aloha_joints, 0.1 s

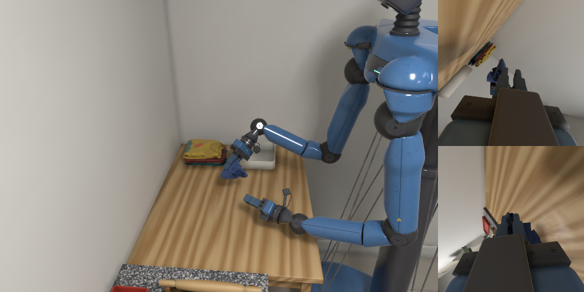R joints 9 6 108 36 -79 45, 581 -160 132, 57 50 -65, -49 -43 -76, 12. L joints -22 -17 97 138 -16 -11, 485 9 96, 84 -54 3, 31 52 79, 14. Torso joints 658. Base. Camera 422 1095 937, 13 -87 -48, -99 -13 -5
[-0.378, -0.301, 1.687, 2.404, -0.287, -0.197, 0.15, 0.149, 0.097, 1.885, 0.629, -1.380, 0.779, 0.13, 0.658, 0.000, 0.000, 0.000]

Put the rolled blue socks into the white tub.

[-0.379, -0.301, 1.687, 2.405, -0.286, -0.197, 0.15, 0.232, 0.069, 1.920, 0.645, -1.368, 0.785, 0.06, 0.658, 0.000, 0.000, 0.000]
